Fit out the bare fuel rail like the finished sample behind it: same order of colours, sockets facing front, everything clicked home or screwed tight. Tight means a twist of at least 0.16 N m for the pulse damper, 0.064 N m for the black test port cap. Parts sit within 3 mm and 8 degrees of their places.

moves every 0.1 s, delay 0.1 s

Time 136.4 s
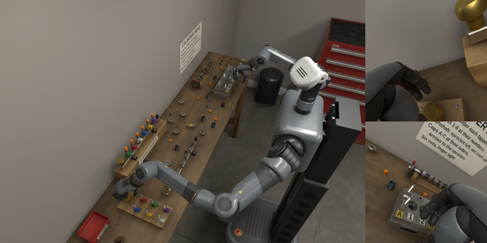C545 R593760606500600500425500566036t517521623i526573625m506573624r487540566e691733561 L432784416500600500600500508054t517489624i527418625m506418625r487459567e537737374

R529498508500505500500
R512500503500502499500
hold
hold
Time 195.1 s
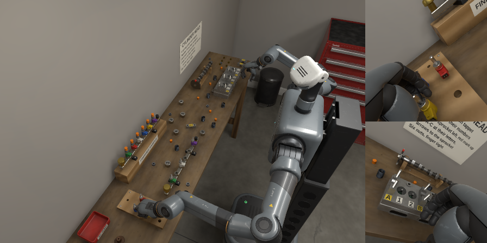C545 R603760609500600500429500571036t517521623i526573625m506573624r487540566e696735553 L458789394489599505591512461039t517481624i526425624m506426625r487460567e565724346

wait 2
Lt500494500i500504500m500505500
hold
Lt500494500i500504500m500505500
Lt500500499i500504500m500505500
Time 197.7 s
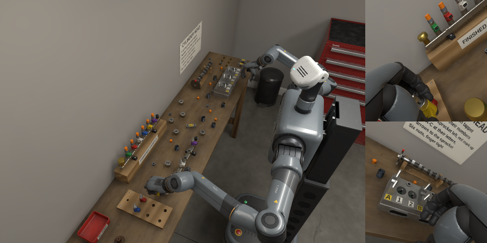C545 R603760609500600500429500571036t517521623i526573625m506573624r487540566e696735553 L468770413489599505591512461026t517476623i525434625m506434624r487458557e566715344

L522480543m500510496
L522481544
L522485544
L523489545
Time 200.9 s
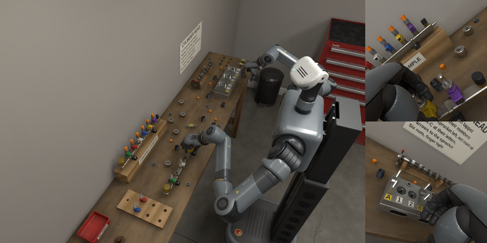C545 R603760609500600500429500571036t517521623i526573625m506573624r487540566e696736553 L507782481489599503591511461026t517477624i525434624m506434624r486457557e541750379

Lt500502500i500499500m500499500
L500500499t500502500i500498500m500498500
L500498499t500502500i500497500m500497500
L500492500t500504500i501493500m500493500r500501504
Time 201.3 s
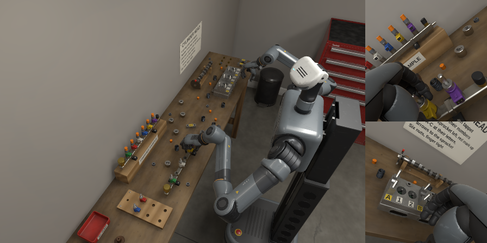C545 R603760609500600500429500571036t517521623i526573625m506573624r487540566e696736553 L507782481489599503591511461031t517479624i525432624m506432624r486457557e541750379

L500481500t500502500r500502506
L495473501499500497500r500502507
L487471504497501492500r500501505e483484512
L480478507495502488500t500499500r500500504
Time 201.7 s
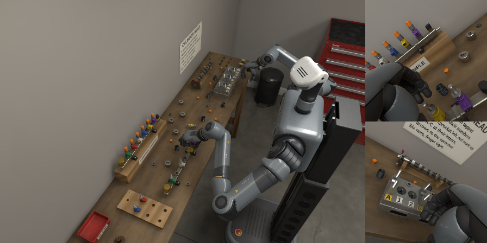C545 R603760609500600500429500571036t517521623i526573625m506573624r487540566e696736553 L505773482493600502592507461040t517482624i526426624m506426624r487460563e539748380

L476491509495502486500
L480499508497502489500
hold
L498500500
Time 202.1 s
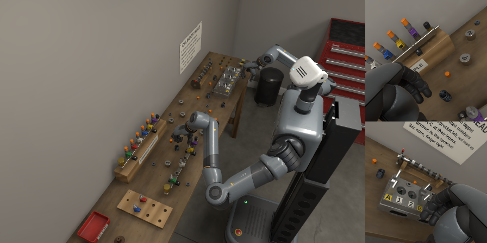C545 R603760609500600500429500571036t517521623i526573625m506573624r487540566e696736553 L497770485510599496590489458039t517481624i526425624m506426624r487460566e532743389

hold
hold
L501505500499499500500
L502510501
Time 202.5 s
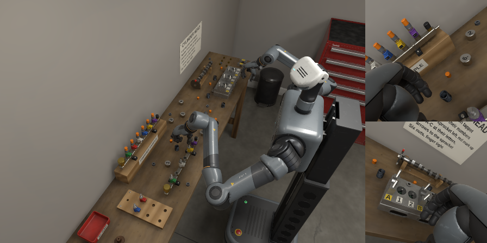C545 R603760609500600500429500571036t517521623i526573625m506573624r487540566e696736553 L498770485509599496590490458039t517481624i526425624m506426624r487460566e532743389

L502514500
L501520499
L500523499
L500526499
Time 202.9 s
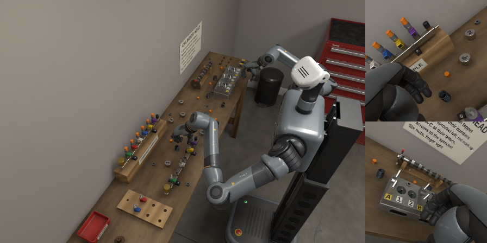C545 R604759609500600500429500571036t517521623i526573625m506573624r487540566e696736553 L498770485510599496590490458039t515481623i526425624m506426624r487460566e532743390

L500527499
Lt503499501
Lt504499502
L501526497
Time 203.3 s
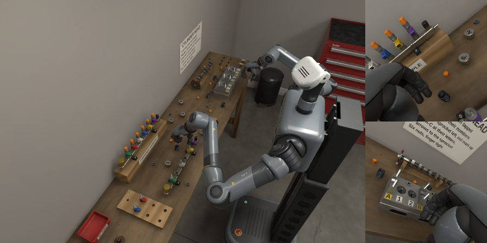C545 R604760609500600500429500571036t517521623i526573625m506573624r487540566e696736553 L498771486511599496590488458040t514482622i526425624m506426624r487460566e532744390

L501523497t505498502
L501508497
L499491496t505499502
L490479486501500504500
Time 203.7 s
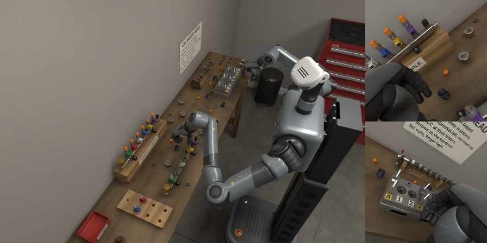C545 R603760609500600500429500571036t517521623i526573625m506573624r487540566e696736553 L498770485512599494590487458037t517479624i526425624m506426624r487460566e532743390

L483473472502500505500t500501500e504484475
L478486461502500505500t498501499e511486465
L474500456502500505500t497501499
L471508453501500504500
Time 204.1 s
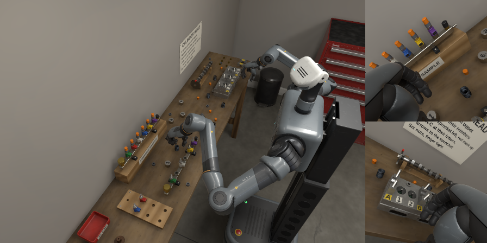C545 R604760609500600500429500571036t517521623i526573625m506573624r487540566e696736553 L488763470505600497591494458039t518481624i526425624m506426624r487460566e536738376

L470509454501500504500
L471509455501500504500
L473508455502500504500
L472508454502500504500
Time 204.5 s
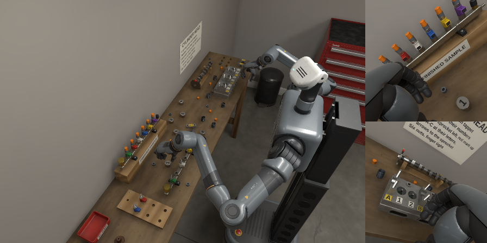C545 R603760609500600500429500571036t517521623i526573625m506573624r487540566e696736553 L476766453500600499591499458039t517481624i526425624m506426624r487460566e543735366

L471509454501499504500
L471509454501499504500e516489483
L471509454502500504500e514487485
L471509453502500504500e513492488
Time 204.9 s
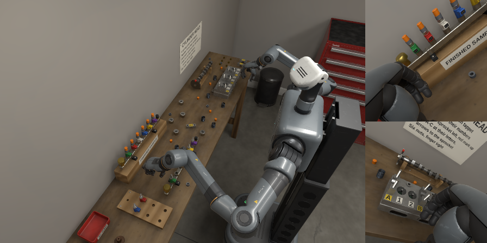C545 R603760609500600500429500571036t517521623i526573625m506573624r487540566e696736553 L461771430494600503591507458039t517481624i526425624m506425624r487460566e552729355

L473509455501500504500e509494492
L476510462501500504500e505498496
L481510471
L490507484
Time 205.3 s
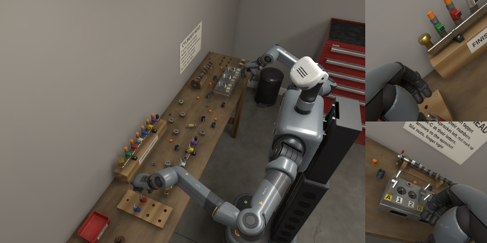C545 R603760609500600500429500571036t517521623i526573625m506573624r487540566e696736553 L451775414489599505590512458039t517481624i526425624m506425624r487460566e554728353

hold
hold
L501500501
hold
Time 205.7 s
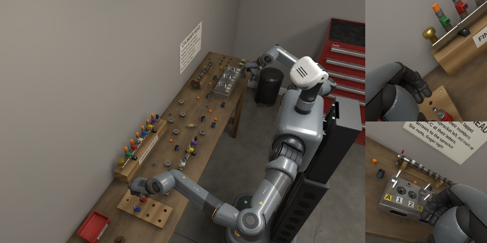C545 R603760609500600500429500571036t517521623i526573625m506573624r487540566e696736553 L450775413489599505590512458039t517481624i526425624m506426624r487460566e554728353

hold
L500502502500499501500
L500504503501498501500
L500510502
L500517501500499500500
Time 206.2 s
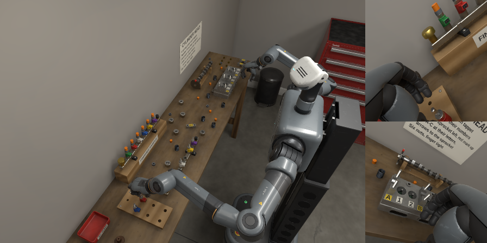C545 R603760609500600500429500571036t517521623i526573625m506573624r487540566e696736553 L450776413488599505591513460039t517481624i526425624m506425624r487460566e554730353

L500525500
L500527500
L500522500
L501516500
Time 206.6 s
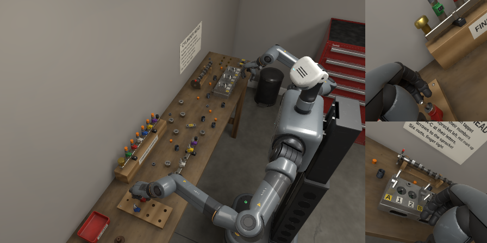C545 R603760609500600500429500571036t517521623i526573625m506573624r487540566e696736553 L450785414489599505591512461039t517481624i526425624m506425624r487460566e555735355

L500508500
L500502500
hold
hold
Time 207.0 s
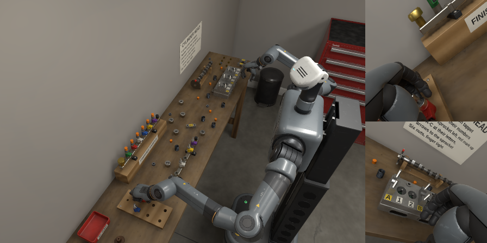C545 R603760609500600500429500571036t517521623i526573625m506573624r487540566e696736553 L450790414488599505591513461039t517481624i526425624m506426624r487460566e555737355

hold
hold
hold
L500499500
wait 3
Lt500494500i500504501m500504501
hold
Lt500494500i500504500m500505500
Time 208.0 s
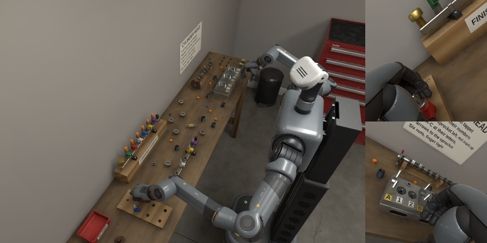C545 R603760609500600500429500571036t517521623i526573625m506573624r487540566e696736553 L450790414488599505591513461035t517478624i526427625m506427625r487460566e555737355

Lt500500499i499506500m500506500
Lt500501500i499506500m500506500
Li499506500m500501500
Li499507499m500499499
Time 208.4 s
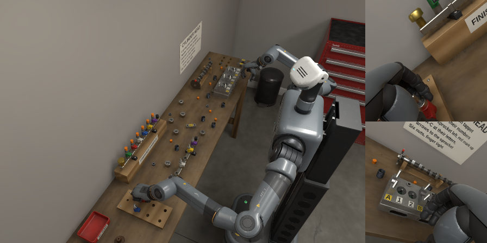C545 R603760609500600500429500571036t517521623i526573625m506573624r487540566e696736553 L450789414488599505591513461029t516479624i525434625m506433625r487460566e555737355

Lt501491498i500504499m500505498
Lt502484496i500506498m500508497r500500497
Lt501488498i500503499m500506499
Lt501488497i500505498r500500497
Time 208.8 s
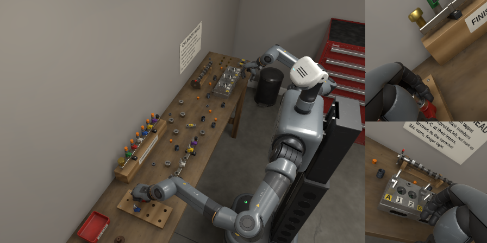C545 R603760609500600500429500571036t517521623i526573625m506573624r487540566e696736553 L450790414488599505591513461026t517477623i525435625m506434624r487459565e555737355

Lt501486497i499507498m500507498r500500497
Lt501485497m500508497
Lr500500497
Lr500500497
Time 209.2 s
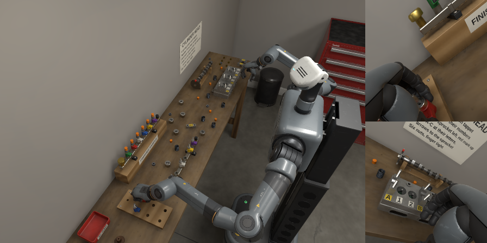C545 R603760609500600500429500571036t517521623i526573625m506573624r487540566e696736553 L450790414488599505591513461026t517477623i525435625m506434625r487459561e555737355

L501491500
L502475502r500499498
L510466508
L522466518
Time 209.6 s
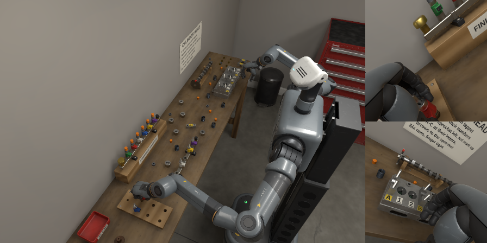C545 R603760609500600500429500571036t517521623i526573625m506573624r487540566e696736553 L450783414488599505591513461026t517477624i525435625m506434625r487459558e555734354

L531470526r500499499
L534473529t501483496i499508498m500508497
L535476529t501481495i499509497m500509496r500499499e505487494
L535477529t502479494i499510497m500510496
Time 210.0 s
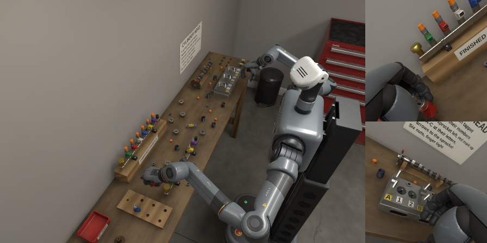C545 R603760609500600500429500571036t517521623i526573625m506573624r487540566e696736553 L466769426488599505591513461026t516477623i525435625m506434624r486458557e558727350

L535480530
L536488531
L534503529
L531521525
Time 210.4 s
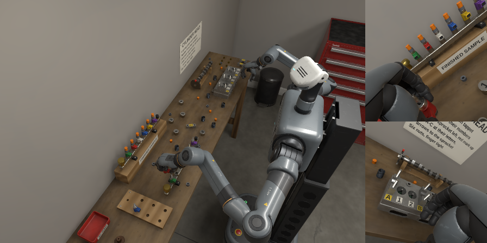C545 R603760609500600500429500571036t517521623i526573625m506573624r487540566e696736553 L479763438488599504591513461025t516476623i525436624m506434624r486457557e558726350

L525531521501500499500
L518530516
L512521510t501482496i499508498m500509497
L506509504t501486497i500506499m500507498
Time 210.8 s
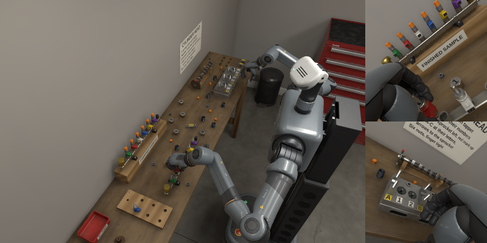C545 R603760609500600500429500571036t517521623i526573625m506573624r487540566e696736553 L489776446489599505591512461025t516476623i525436625m506434624r486457557e559736352

Li500507498
hold
Lm500508497
L499501500
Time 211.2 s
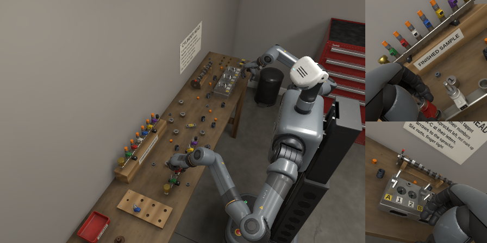C545 R603760609500600500429500571036t517521623i526573625m506573624r487540566e696736553 L490777446489599505591512461026t516477623i525435625m506434625r486457557e560737352

L498503500
L498506500500500499500
L499509500
L500510500
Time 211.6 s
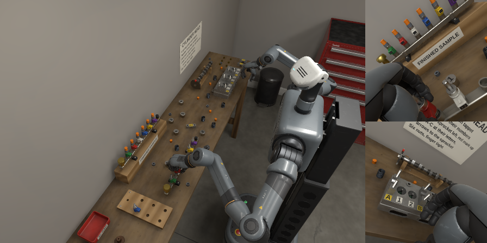C545 R603760609500600500429500571036t517521623i526573625m506573624r487540566e696736553 L490779446489599505591512461026t516477624i525436625m506434624r486457557e559739353

L501508500
L501505500i500506498
L500502500
hold
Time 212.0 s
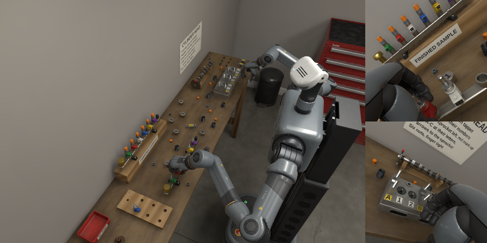C545 R603760609500600500429500571036t517521623i526573625m506573624r487540566e696736553 L490782446489599505591512461026t516477624i525436624m506434624r486457557e560740353

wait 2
Lt501489498i500505499m500506498
L500500499t500496500i500502500m500502500
Lt500501500i500499500m500499500
L500499500t500501500i500499500m500499500
Lt500501500i500498500m500498500
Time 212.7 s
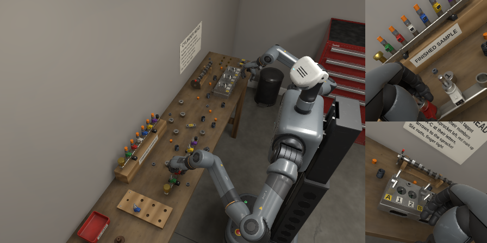C545 R603760609500600500429500571036t517521623i526573625m506573624r487540566e696736553 L490781446489599505591512461029t516479624i525434625m506433625r486457557e560740353

L500496500t500502500i500498500m500498500e499495498
L500487500t500505500i501492500m500493500r500501502e497490497
L498477500500500499500t501504500r500501505
L492473502498501495500t501501500r500502506
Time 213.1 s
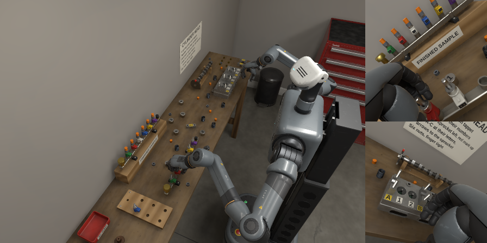C545 R603760609500600500429500571036t517521623i526573625m506573624r487540566e696736553 L490778446490599505591512461037t516482624i526429625m506428625r487458558e559738353

L484475505495501490500t500498500r500502506
L477485507494501487500r500501505
L476496509495502487500t500499500
L485501506497502492500r500500502
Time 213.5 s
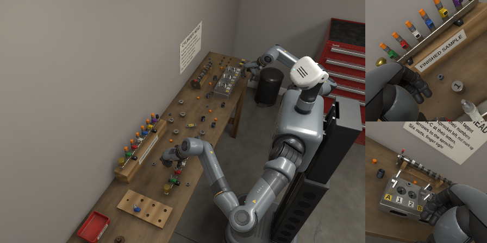C545 R603760609500600500429500571036t517521623i526573625m506573624r487540566e696736553 L483769448505600498591495459039t517481624i526426625m506425625r487460565e549733358

hold
hold
hold
hold
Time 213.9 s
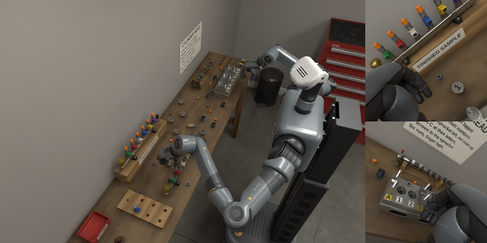C545 R603760609500600500429500571036t517521623i526573625m506573624r487540566e696736553 L481769449509600496590490458039t517481624i526426625m506425625r487460566e545733363

hold
L499500500
L499500500
hold
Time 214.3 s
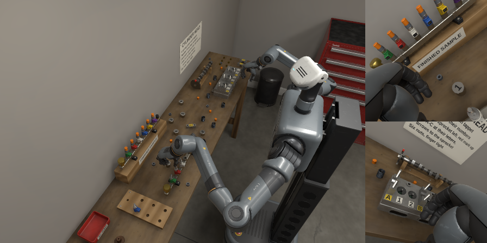C545 R603760609500600500429500571036t517521623i526573625m506573624r487540566e696736553 L481770449509600496590490458039t517481624i526426625m506425625r487460566e545733362

hold
hold
L501501501499500499500
L502501501
L501504501
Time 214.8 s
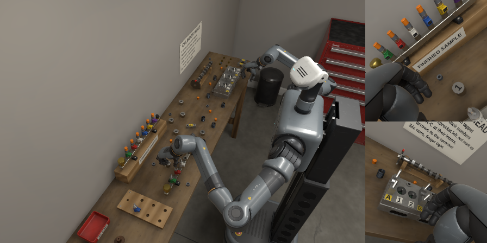C545 R603760609500600500429500571036t517521623i526573625m506573624r487540566e696736553 L481770450510599496590490458039t517481624i526426625m506425625r487460566e544734363

L501509501
L501515500
L501520499t501498500
L500524499
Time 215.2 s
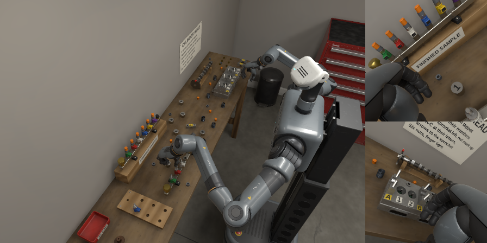C545 R604760609500600500429500571036t517521623i526573625m506573624r487540566e696736553 L481770450509599496590490458042t516484624i526426625m506425625r487460566e544734364

L501527499t503497500
L501527498
Lt505496501
Lt506496501
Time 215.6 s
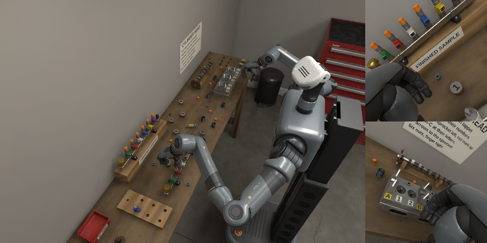C545 R604760609500600500429500571036t517521623i526573625m506573624r487540566e696736553 L481770450510599495590489458041t514482622i526426625m506425625r487460566e544735364

hold
L501523498t507495502
L501508498
L499491496t507495502
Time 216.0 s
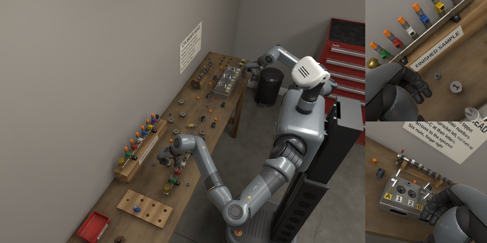C545 R604760609500600500429500571036t517521623i526573625m506573624r487540566e696736553 L481770450511599495590488458040t514482623i526426625m506425625r487460566e543734364

L490479487502499504500
L482473476502500506500t500501500
L477486465502500506500t497503499
L472503459502500506500t496503499
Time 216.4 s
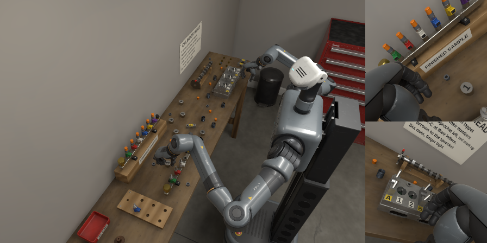C545 R603760609500600500429500571036t517521623i526573625m506573624r487540566e696736553 L476762443507600497590492458037t520478624i526426625m506425625r487460566e547729359

L469512456502500506500
L468514457503500505500e515494487
L469513458503500505500
L470512457502500506500
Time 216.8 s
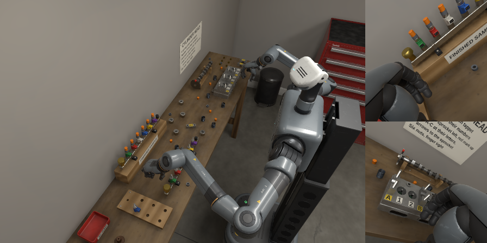C545 R603760609500600500429500571036t517521623i526573625m506573624r487540566e696736553 L464767427501600500591500458039t517481624i526426625m506425625r487460566e552727354

L470513456502500506500
L470514457502499506500
L474514464501499505500
L481513473501500503500
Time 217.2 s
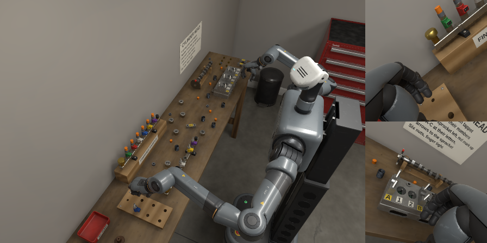C545 R603760609500600500429500571036t517521623i526573625m506573624r487540566e696736553 L450772408492600504590509458039t517481624i526426625m506425625r487460566e555728352

L490508486
L497502496
L500500500
hold
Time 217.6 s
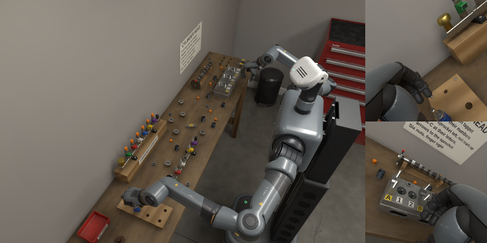C545 R603760609500600500429500571036t517521623i526573625m506573624r487540566e696736553 L444776401490599505590511458039t517481624i526426625m506425625r487460566e554730353

hold
hold
L500509500500498501500
L500519501500497501500
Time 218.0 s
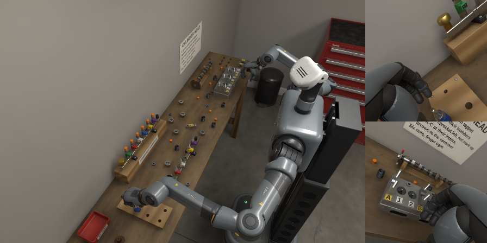C545 R603760609500600500429500571036t517521623i526573625m506573624r487540566e696736553 L444776401489599505590512459039t517481624i526426625m506425625r487460566e554730353

L500526501
L500527500
L500523500
L500516499
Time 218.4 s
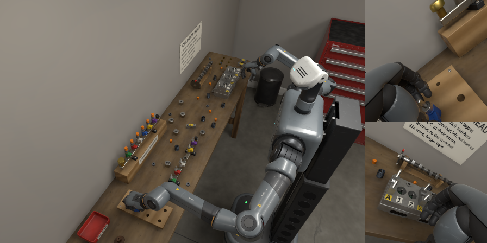C545 R603760609500600500429500571036t517521623i526573625m506573624r487540566e696736553 L444788401489599505591512461039t517481624i526426625m506425625r487460566e555736355

L501508500
hold
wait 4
L500499499
hold
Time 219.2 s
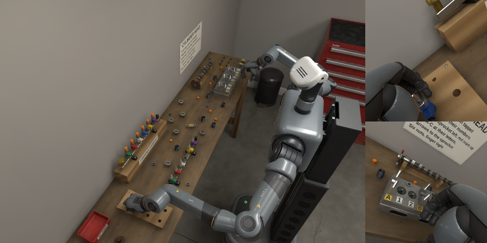C545 R603760609500600500429500571036t517521623i526573625m506573624r487540566e696736553 L444790401489599505591512461039t517481624i526426625m506425625r487460566e555737355

hold
hold
Lt500495500i500505500m500505500
hold
Lt500495500i500505500m500505500
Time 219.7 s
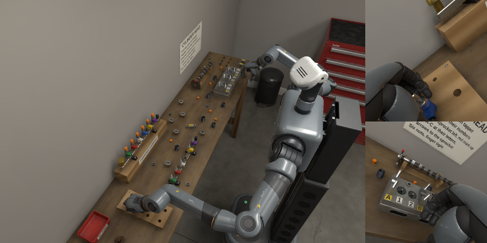C545 R603760609500600500429500571036t517521623i526573625m506573624r487540566e696736553 L444790401489599505591512461032t517478624i526429625m506429625r487460566e555737355

Lt500496500i500505500m500505500
Lt500501500i499505500m500505500
Lt500499500i500501500m500501500
Lt501491498i500503499m500503499r500500499
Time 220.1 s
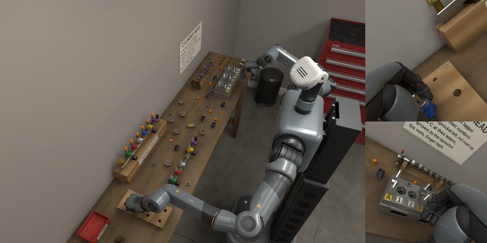C545 R603760609500600500429500571036t517521623i526573625m506573624r487540566e696736553 L444790401489599505591512461029t517478624i525433625m506433625r487460566e555737355

Lt502481495i500506498m500506497r500500497
Lt502477494i499510497m500509496
Lt502479494r500500497
Li499511497m500510496r500500497
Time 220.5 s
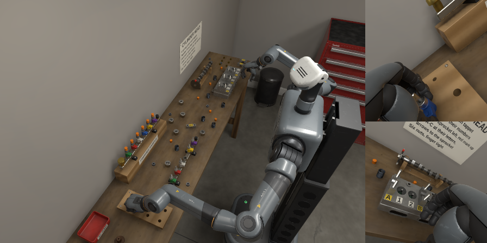C545 R603760609500600500429500571036t517521623i526573625m506573624r487540566e696736553 L444790401489599505591512461025t517475623i525433625m506433624r487460564e555737355

Lr500500497
Lr500500497
hold
Lr500499497
L501491501
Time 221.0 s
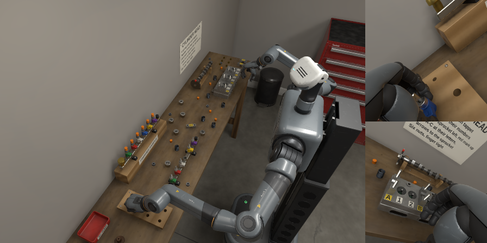C545 R603760609500600500429500571036t517521623i526573625m506573624r487540566e696736553 L444790401489599505591512461025t517475623i525433625m506433624r487460559e555737355

L502475502
L507465509m500509497r500499499
L516466521
L524472530e506486492
